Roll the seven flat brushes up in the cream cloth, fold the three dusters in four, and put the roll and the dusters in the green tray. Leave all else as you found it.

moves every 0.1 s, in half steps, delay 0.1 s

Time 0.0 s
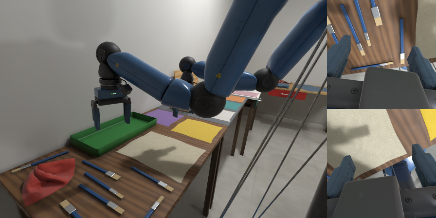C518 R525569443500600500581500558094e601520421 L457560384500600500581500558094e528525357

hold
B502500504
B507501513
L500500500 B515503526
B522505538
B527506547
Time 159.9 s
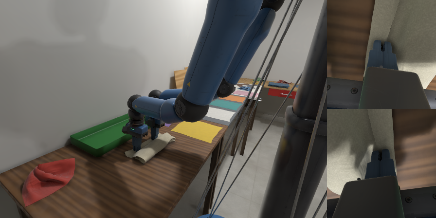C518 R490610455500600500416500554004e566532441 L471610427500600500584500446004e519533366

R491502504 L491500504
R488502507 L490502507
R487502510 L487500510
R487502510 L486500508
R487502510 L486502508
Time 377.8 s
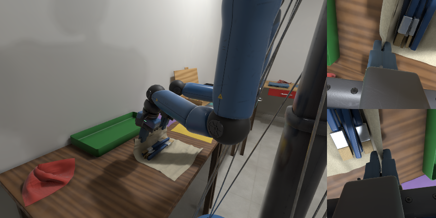C518 R501592453474595517420469551007e595537436 L478592417474595517580531449003e538536343

R516496491 L517496490502500503500
R516498491501500502500 L516496491
R512498493502500503500 L511498492500500503500
R508498497 L506498495500500503500
R503498498 L503498498501500502500
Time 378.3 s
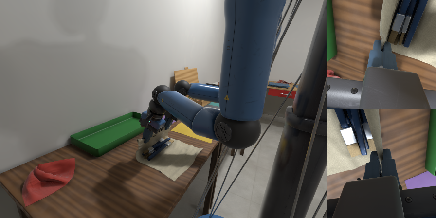C518 R504591450471594519421466550008e601536436 L482591415471594518579534449003e541536338

hold
hold
hold
hold
hold
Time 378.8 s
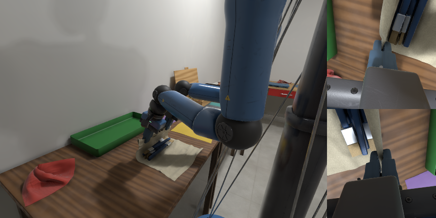C518 R505591450471594519421466550008e601536436 L482591415471594518579534449003e542536337

R502498499 L503498498
R505498496499500498500 L505498496499500498500
R509498496 L508498494
R511496494499500498500 L510496493499500498500
R512496493498500497500 L511496492498500497500
R514498492498500497500 L512498493498500497500
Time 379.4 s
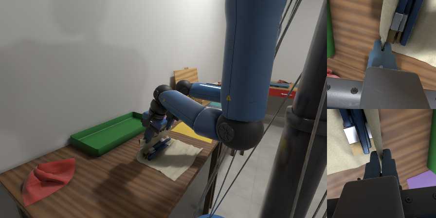C518 R506590449472594518420467551007e602536436 L484590414472595517580533449003e542536336

R514502492498500494500 L512502493498500497500
R514504492497500492500 L511504492496500495500
R511508492495500494500 L513506490496500491500
R512510493494500492500 L513510490496500491500
R514512492496500491500 L512512493494500492500
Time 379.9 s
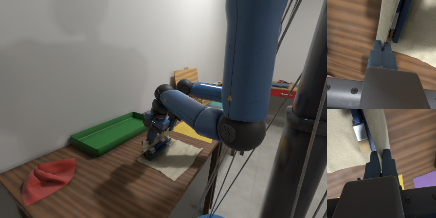C518 R510591447477596515419473552007e603536436 L487591412477596514581527448003e543536335

R512512493496500491500 L512512493494500492500
R512512493494500492500 L511512492494500492500
R510514493493500490500 L511514492494500489500
R510516493494500489500 L511514492494500489500
R511516494494500489500 L510516493493500490500
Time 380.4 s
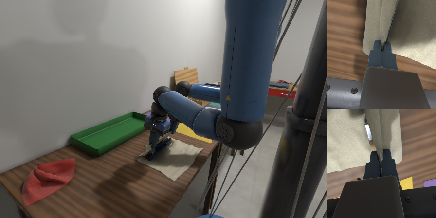C518 R513595444487599509417484553007e601536436 L491595409487599509583516447003e542536337

R511516494493500490500 L508516494493500490500
R509514496493500490500 L508516494493500490500
R508514497494500489500 L506516495493500490500
R505516496496500491500 L506514495496500491500
R505516496494500492500 L506514495496500491500
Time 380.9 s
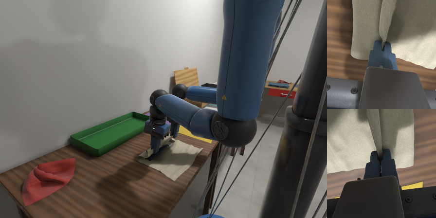C518 R515599443495600503416494553007e598536436 L493599408495600503584506446003e540536340

R505514496494500492500 L505514496494500492500
R506510498497500492500 L503512498494500492500
R503506498498500494500 L503508498495500494500
R502504499498500497500
hold
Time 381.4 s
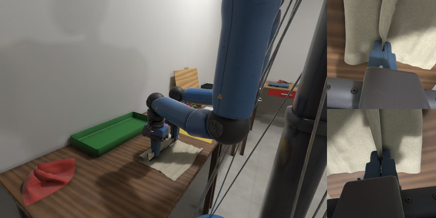C518 R516603442503600499416503554007e594537436 L494603407502600498584497446003e538536343

hold
hold
hold
hold
R504500499500500500509 L503500498500500500512
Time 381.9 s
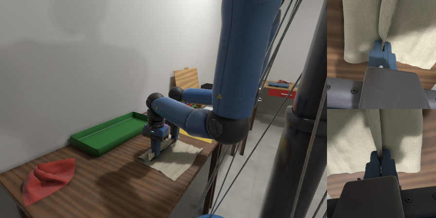C518 R517603442503600498416503554007e594537436 L494603407502600498584497446003e538536343

R509498496500500500524 L509500496500500500528
R514498492 L514498492
R516498491500500500535 L516498488500500500540
R514498489 L516498488500500500532
R513500490 L512498493
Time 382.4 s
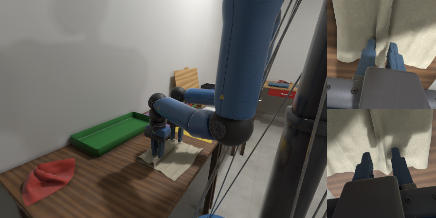C518 R520603441503600498416503554045e598536436 L497602405502600498584497446036e540536340

R506500495 L508500497
R502498499 L503500498
R503496498 L503496498
R505492496501500502500 L505492496501500502500
R508488497502500503500 L506488495
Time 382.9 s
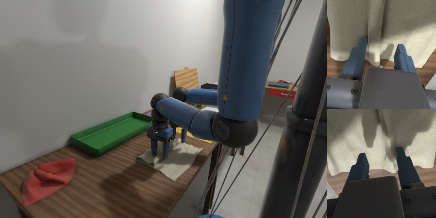C518 R521602439503600498416503554046e599536436 L499602404502600498584497446046e541536339

R509484496502500503500 L508484497502500503500
R506486495 L508486497
R502490496501500502500 L505490496501500502500
R502496499501500502500
hold
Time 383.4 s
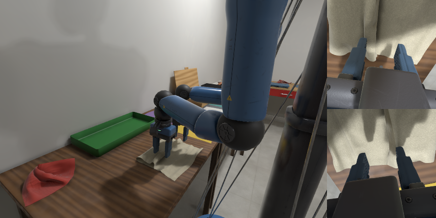C518 R523599438500600500416500554046e602536436 L500599403500600500584500446046e542536336

hold
hold
R498504501 L498502501
R497508502 L497506502
R492510503 L494512505
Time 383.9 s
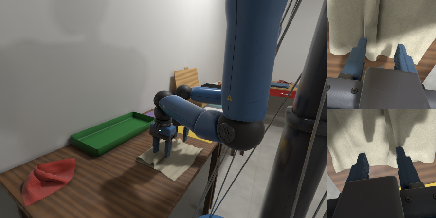C518 R523599439500600500416500554046e602536436 L500599403500600500584500446046e542536336

R491512504500502500500 L490514507
R489512506 L490512507
R488508507498500501485 L490510507501500502484
R489504508 L489504508
R490500507500500500470 L489500508500500500469
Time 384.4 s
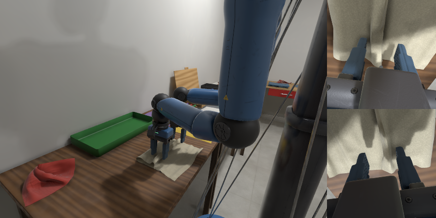C518 R519602440500600500416500554046e599536436 L497602406499600500584501446046e541536339

R488500507 L488500507
R486500508500500500463 L488500507500500500460
R490500507 L490498507500500500472
R494500505 L492500506
hold
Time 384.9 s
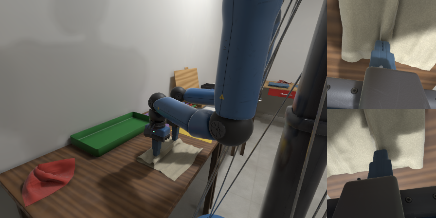C518 R517602442500600500416500554000e596537436 L494602408500600500584500446000e539536342

hold
hold
hold
R502494499 L502494499
R503488498 L503488498
R505486496 L506486495
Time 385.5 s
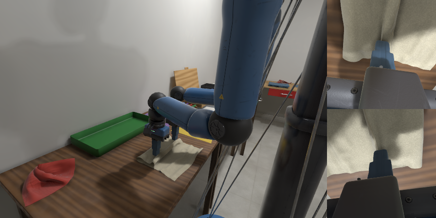C518 R517601442500600500416500554000e597537436 L494601407500600500584500446000e539536341

R508486494502500499510 L508486494502500499510
R514488489 L514488489
R520492487500500500519 L520492487500500500519
R530496483 L530496483
R538496477500500500509 L536496478500500500528
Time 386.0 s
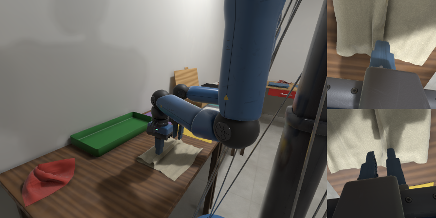C518 R521599440500600500416500554019e600536436 L498599405500600500584500446006e541536338

R541496475 L542496473
R542498473500500500510 L542498473500500500511
R538498474 L539498476
R533500478 L533498478
R528502481 L528502481
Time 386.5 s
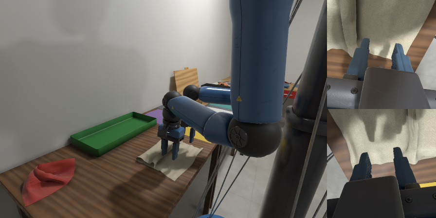C518 R532598432500600501416499554038e612535437 L510598397500600500584500446038e546534326

R525506484 L525506484
R524510485 L524510485
R525512486 L524512485
R520512487 L522514486
R519514488 L519514488
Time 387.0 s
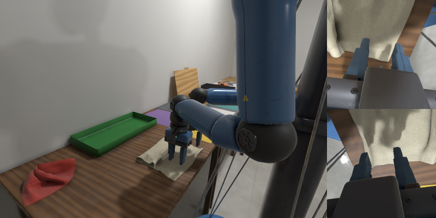C518 R539601428500600501416500554038e617534440 L517601393500600500584500446038e547532320

R514512492 L511510492
R508506494 L506506495
R503502498 L504504499
hold
R500500500
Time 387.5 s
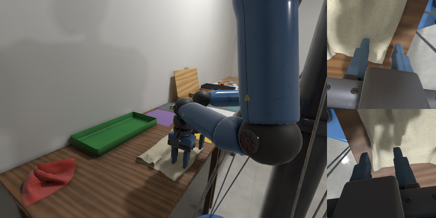C518 R541602427500600501416500554038e619533440 L518603392500600500584500446038e547532318

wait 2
R502504499 L502502499501500502500
R502508499 L503508498
R503512498501500502500 L503512498501500502500
R503514498501500504500 L503514498
R504516499 L503516498501500502500
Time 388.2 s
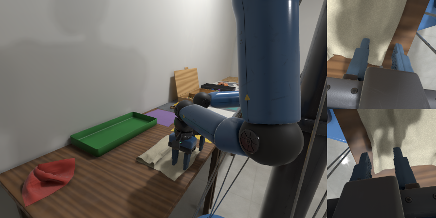C518 R541605426499600501416499554038e619533441 L519604391499600501584502446038e547531317

R503514500501500502500 L502516499502500503500
R500512500 L500512500
R500512500 L500510500
R500510500 L500510500
R500508500 L500510500
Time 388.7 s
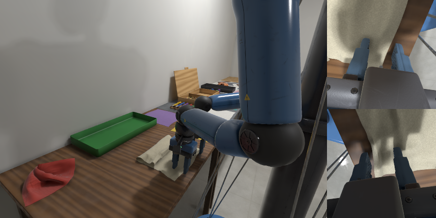C518 R542609426498600501416498554038e619533441 L519609391498600502584503446038e546531316

R500506500 L500506500
R500504500 L500504500
hold
hold
hold
R500502500 L500502500
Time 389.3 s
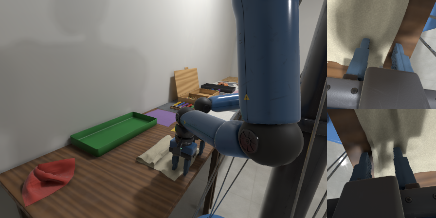C518 R542610426498600501416498554038e619533441 L519610391498600502584503446038e546531317

R500508500 L500506500
R500510500 L500506500
R500506500 L500506500
R500508500
R500506500 L500504500
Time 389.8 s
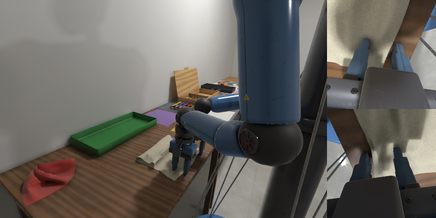C518 R542610426498600501416498554038e619533441 L519610391498600502584503446038e546531317

R500506500500500500493 L500504500500500500493
R500504500 L500502500
hold
hold
hold
hold
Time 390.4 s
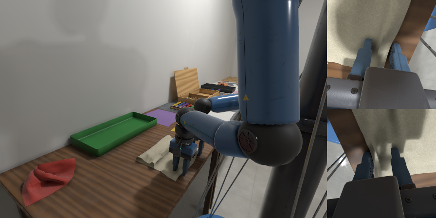C518 R541610426498600502416497554031e619533441 L519610391497600502584503446031e546531317

hold
L500504500
hold
R502506499
hold
hold
R502504499 L500502500
hold
hold
L500504500
hold
R502506499
hold
L500502500
R502504499
hold
L500504500
hold
R502506499
hold
hold
L500502500
R502504499
L500504500
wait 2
R502506499
L500502500
hold
L500504500
R502504499500500500493 L502504499500500500492
hold
R502504499499500498493
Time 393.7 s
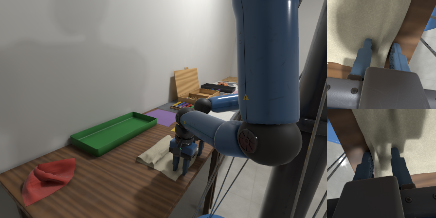C518 R541610426497600502416497554031e619533441 L519610391497600502584503446031e546531317

R502506499
R502506499500500500500 L500502497
R503506500
R503504500499500498493 L502504499499500498494
hold
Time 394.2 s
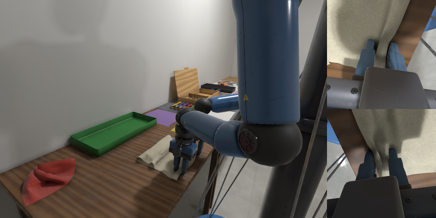C518 R541610426497600502416497554024e619533441 L519610391497600502584504446023e546531317

hold
R503506500
R503506500500500500494 L500504497500500500494
hold
R504506499
